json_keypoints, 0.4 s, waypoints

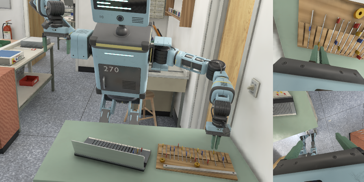R 364 -293 1171, 0 0 -100, 0 -100 0, 110. L 491 554 799, 1 1 -100, -3 -100 -1, 8. Base. Camera 1640 227 1477, -93 -7 -35, -10 99 8
{"right": {"points": [364.1, -292.7, 1290.7, 364.4, -227.7, 1170.7, 364.4, -357.7, 1170.7]}, "left": {"points": [490.1, 552.3, 918.6, 490.5, 539.5, 798.4, 491.3, 567.5, 798.7]}, "base": [0.0, 0.0, 0.000]}

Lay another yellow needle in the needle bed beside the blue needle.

{"right": {"points": [364.3, -292.8, 1290.6, 364.6, -227.7, 1170.7, 364.6, -357.7, 1170.6]}, "left": {"points": [493.7, 552.3, 895.4, 494.4, 539.1, 775.3, 495.2, 568.1, 775.6]}}
